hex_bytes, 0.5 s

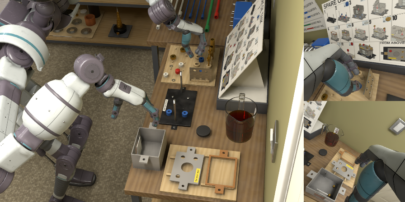R -142 1120 1082, 0 100 0, 98 0 -20, 119, tips 21 -14 152, 30 130 154, 6 130 155. L 92 1237 1558, 8 98 -16, -89 -1 -46, 15, tips 22 -41 153, 33 -77 154, 9 -76 155. Base. Camera 2238, -5 70 72, 100 7 0

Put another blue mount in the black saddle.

80080080080080080000080080080080080080080080080073F6D88018088307C1D9C800800800800800800800800800800800800
